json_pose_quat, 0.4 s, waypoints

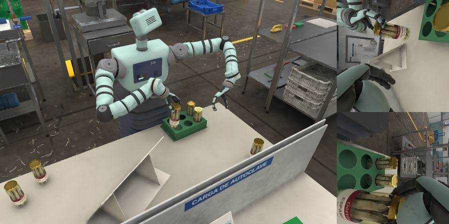R 345 44 237, 52 17 -84, -48 87 -12, 48, tips 13 9 105, 18 70 105, 4 69 105. L 459 272 233, 55 -16 -82, 14 99 -10, 64, tips 12 -1 104, 18 -78 106, 3 -78 105. Base. Camera 1311 -552 1088, -69 39 -61, 49 87 0
{"right": {"position": [0.345, 0.044, 0.237], "rotation": [0.285, -0.257, 0.923, 0.015], "gripper": 0.048, "thumb": [0.013, 0.009, 0.105], "index": [0.018, 0.070, 0.105], "middle": [0.004, 0.069, 0.105]}, "left": {"position": [0.459, 0.272, 0.233], "rotation": [0.292, 0.053, 0.952, -0.068], "gripper": 0.064, "thumb": [0.012, -0.001, 0.104], "index": [0.018, -0.078, 0.106], "middle": [0.003, -0.078, 0.105]}, "base": [0.000, 0.000, 0.000]}

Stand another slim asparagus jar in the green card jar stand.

{"right": {"position": [0.319, 0.088, 0.203], "rotation": [0.276, -0.315, 0.908, 0.027], "gripper": 0.033, "thumb": [0.014, 0.037, 0.099], "index": [0.017, 0.052, 0.103], "middle": [0.004, 0.058, 0.102]}, "left": {"position": [0.458, 0.272, 0.233], "gripper": 0.065, "thumb": [0.012, 0.000, 0.105], "middle": [0.003, -0.079, 0.105]}}
